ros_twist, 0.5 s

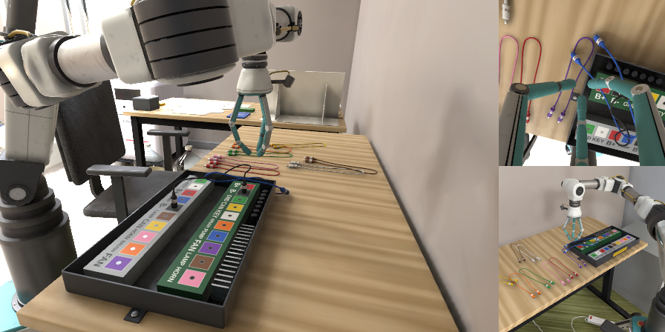R 539 -259 113, 5 1 -100, -82 -57 -5, 22, tips 0 -17 200, 15 9 199, -15 9 199. Base. Camera 187 -887 346, 44 82 -36, 89 -46 2

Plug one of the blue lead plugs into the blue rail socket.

twist: {linear: {x: 0.023, y: 0.006, z: -0.008}, angular: {x: 0.04, y: -0.01, z: -0.05}}
gripper: {position: 0.022}
thumb: {thumb_x: 0.000, thumb_y: 0.000, thumb_z: 0.000}
index: {index_x: 0.000, index_y: 0.000, index_z: 0.000}
middle: {middle_x: 0.000, middle_y: 0.000, middle_z: 0.000}
cmd_vel: {linear: {x: 0.000, y: 0.000}, angular: {z: 0.000}}
